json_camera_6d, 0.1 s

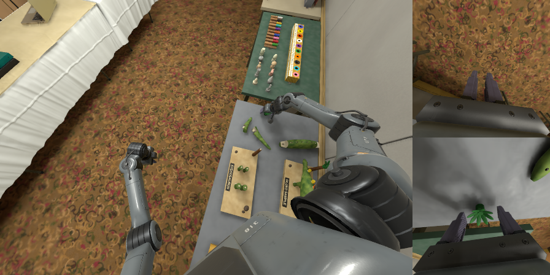R 430 -179 972, 6 2 100, -98 -16 6, 70. L -318 134 833, 0 36 93, -7 -93 36, 20. Base. Camera 854, 0 -36 -93
{"right": {"position": [0.430, -0.179, 0.972], "rotation": [-0.165, 0.986, -0.012, -0.984, -0.164, 0.063], "gripper": 0.070}, "left": {"position": [-0.318, 0.134, 0.833], "rotation": [-0.998, 0.064, -0.024, -0.068, -0.931, 0.359], "gripper": 0.020}, "base": [0.000, 0.000, 0.000]}

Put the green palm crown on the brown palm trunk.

{"right": {"position": [0.430, -0.179, 0.972], "rotation": [-0.164, 0.986, -0.012, -0.985, -0.163, 0.064], "gripper": 0.030}, "left": {"position": [-0.318, 0.134, 0.833], "rotation": [-0.998, 0.064, -0.024, -0.068, -0.931, 0.359], "gripper": 0.020}, "base": [0.000, 0.000, 0.000]}
